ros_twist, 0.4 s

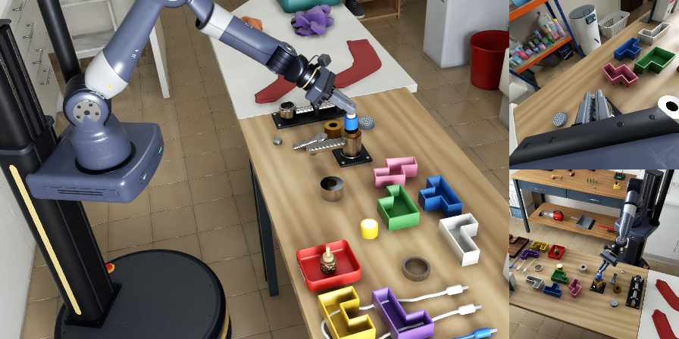R 698 177 958, 80 -7 -60, -8 -100 0, 8. Camera 778 -1106 1750, -22 77 -60, 98 19 -10

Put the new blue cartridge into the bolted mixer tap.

twist: {linear: {x: 0.002, y: 0.000, z: -0.055}, angular: {x: 0.00, y: 0.00, z: 0.00}}
gripper: {position: 0.000}
